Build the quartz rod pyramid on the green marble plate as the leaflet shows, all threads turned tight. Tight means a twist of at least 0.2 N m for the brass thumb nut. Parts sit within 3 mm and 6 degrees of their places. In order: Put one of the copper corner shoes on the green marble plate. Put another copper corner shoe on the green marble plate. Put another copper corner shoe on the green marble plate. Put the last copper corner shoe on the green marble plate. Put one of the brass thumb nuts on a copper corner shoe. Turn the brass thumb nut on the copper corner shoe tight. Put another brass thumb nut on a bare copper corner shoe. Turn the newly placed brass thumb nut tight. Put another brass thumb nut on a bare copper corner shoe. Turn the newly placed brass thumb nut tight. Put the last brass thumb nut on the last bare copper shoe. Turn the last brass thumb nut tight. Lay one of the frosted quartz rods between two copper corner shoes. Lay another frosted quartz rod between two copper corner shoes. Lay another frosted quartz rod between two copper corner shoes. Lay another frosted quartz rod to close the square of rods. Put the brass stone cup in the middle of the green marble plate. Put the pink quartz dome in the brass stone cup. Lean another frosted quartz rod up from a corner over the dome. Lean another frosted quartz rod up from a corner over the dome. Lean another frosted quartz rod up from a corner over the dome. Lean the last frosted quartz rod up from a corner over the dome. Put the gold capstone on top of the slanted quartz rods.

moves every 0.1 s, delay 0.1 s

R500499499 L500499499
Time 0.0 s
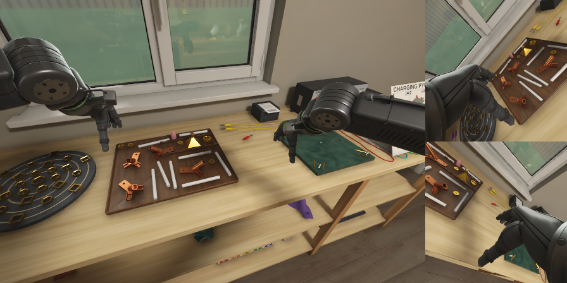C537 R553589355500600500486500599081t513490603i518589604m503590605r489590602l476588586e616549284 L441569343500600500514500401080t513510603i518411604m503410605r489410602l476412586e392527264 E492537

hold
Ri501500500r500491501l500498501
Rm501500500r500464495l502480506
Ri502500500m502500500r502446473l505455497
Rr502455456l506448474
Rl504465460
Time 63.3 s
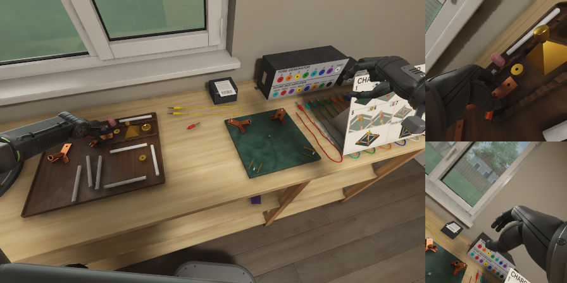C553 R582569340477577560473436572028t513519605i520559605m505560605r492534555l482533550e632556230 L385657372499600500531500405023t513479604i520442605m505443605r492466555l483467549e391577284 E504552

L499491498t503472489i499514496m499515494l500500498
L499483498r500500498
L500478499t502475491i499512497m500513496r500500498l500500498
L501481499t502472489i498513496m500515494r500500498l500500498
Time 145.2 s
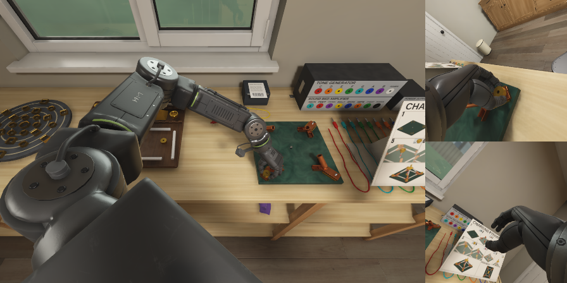C553 R631569272516577562520436574028t513519605i520559605m505560605r492534555l482533550e606555154 L549651327499600500418499557017t516475604i520445606m505447605r492464547l482465543e467572343 E540552

L498498498t496494498i500505499m500502499
L498498498500503500500t501500500i500500501m500499500
Lt500501500i500499500
Lt500502500i499498500m500498500
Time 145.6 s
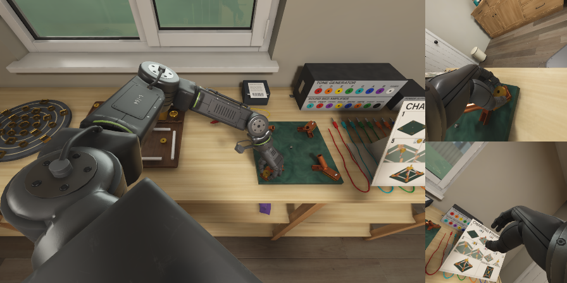C553 R631569272516577562520436574028t513519605i520559605m505560605r492534555l482533550e606555153 L549651327500600500424500565018t516476604i521444606m504447605r492464547l482465543e467573342 E540552

Lt499502500i500498499m500498500
Lt500503500i500495500m500497500
Lt498506500i500494500m501493500r500501503l501502502
Lt498505500i500496500m501494500l500501502
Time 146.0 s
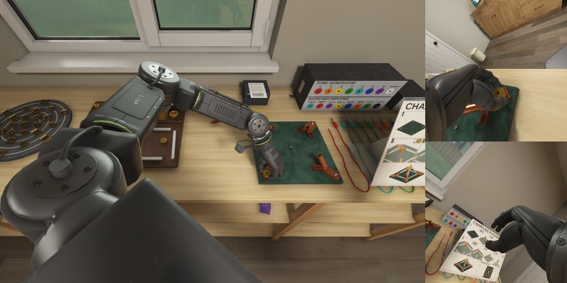C553 R631569272516576562520436574028t513519605i520559605m505560605r492534555l482533550e607556154 L549651327500600500425500566024t516479605i520442606m504444605r492464547l482465543e467573343 E540552

Lt498503500r500501506l500502505
Lt498501500r500501504l500501503
hold
L499500500500491500500r500500502l500500501
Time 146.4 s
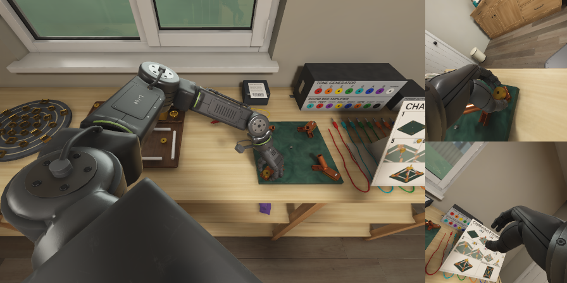C553 R631569272516577562520436574028t513519605i520559605m505560605r492534555l482533550e607555154 L549651327500600500425500566033t514484605i520438606m505438605r492466552l482467547e467573343 E540552

L499501500500478501500r500500502l500500501
L499501500500466501500e498479504
L499500500500460500500t500498500i500503500m500501500r500500502l501500502e497478504
L499499498499457499500t500495500i500507500m500507500
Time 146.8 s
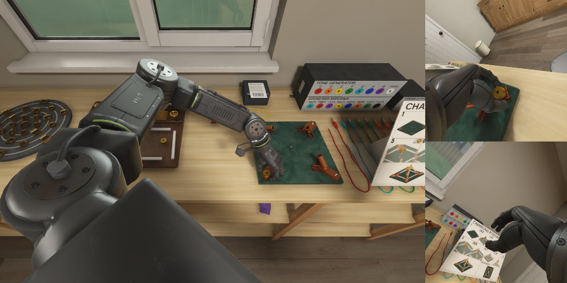C553 R631569272516577562520436574028t513519605i520559605m505560605r492534555l482533550e607555154 L549651327499600501415499552033t513484605i520438606m505438605r492466554l482467548e466571343 E540552

L499498497499457498500t500495500m500510500
L500498498499465498500t500495500i500507499m500501499l500500501
L500498501500477498500t500496500i500505499
Lt500495500
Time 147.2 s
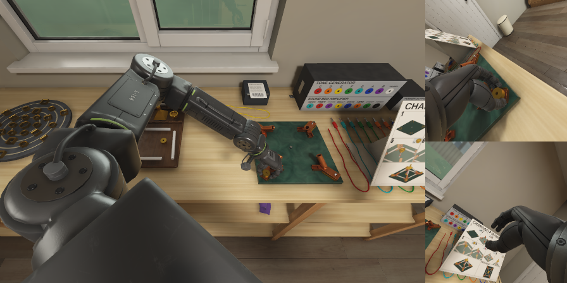C553 R631569272516576562520436574028t513519605i520559605m505560605r492534555l482533550e606556154 L549651327499600500401499512025t513479605i520445606m506437607r492466556l482467550e463570344 E540552

L499499502t500495499i499502500m499506499
Lt500485496i498507498m499511498r500500498l500500498
Lt501476490i497513495m499515495
L499500500500509500500t502468485i497517493m500515494r500500497l501500498
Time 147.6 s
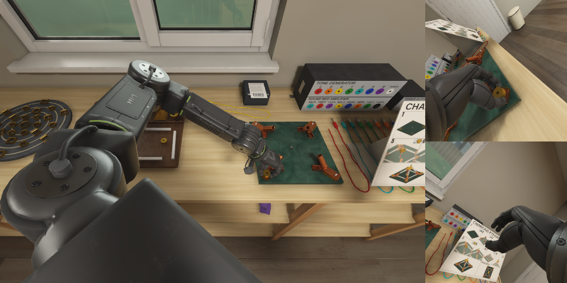C553 R631569272516577562520436574028t513519605i520559605m505560605r492534555l482533550e607556154 L550651327500600500400500502020t514477605i520446606m505442605r492466555l482467550e462573343 E540552

L499500500500522501500i497517493l501500498
L499499501500532501500t502469485i498519493m500513495r500500498e522471505
L500499502500537500500t501471486i498519493m500512495r500500498l500500498e516488502
L500499501500531499500t499472488i498519493m500511496r500500498l500500498
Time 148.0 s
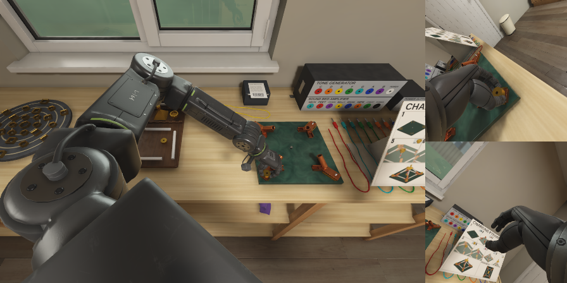C553 R631569272516577562520436574028t513519605i520559605m505560605r492534555l482533550e607556154 L549651327499600500403499523015t517474604i521446605m505446603r492466552l483467547e466566344 E540552

L500498500500521498500t495475490i496518494m500509497r500500498
Lt492478491i496516494m500507498r500500498l500500498
Lt490481492i497512495m500505498r500500498
Lt489484494i497510496m501504498r500500498l500499498
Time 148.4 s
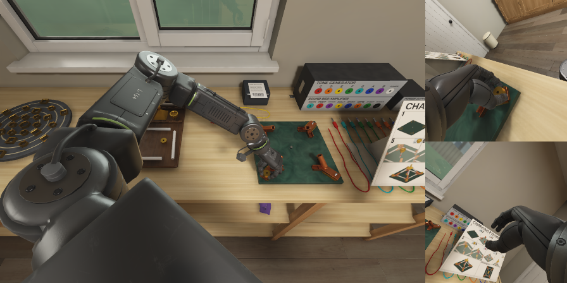C553 R631569272516576562520436574028t513519605i520559605m505560605r492534555l482533550e607555154 L549651327500600500410500543014t520474604i522447606m504447604r492466550l482467545e467568344 E540552

Lt487487495i498509497m501503499
Li497511496m501502499r499499499
Lt487485494i497512496m501503499l500499499
Lt492483494
